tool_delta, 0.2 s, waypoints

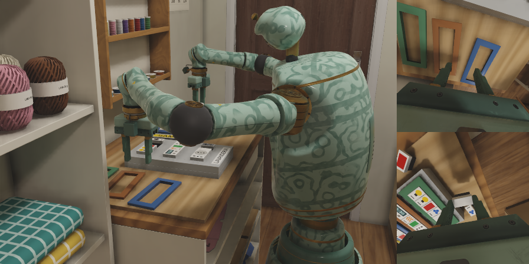R 2 434 1753, 0 100 -1, 54 1 84, 43. L -170 425 1074, 0 100 0, 95 0 -30, 53. Base. Camera 532, 0 31 95, 100 0 0

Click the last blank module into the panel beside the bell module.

R482417486499499529490 L501500500 B499501500
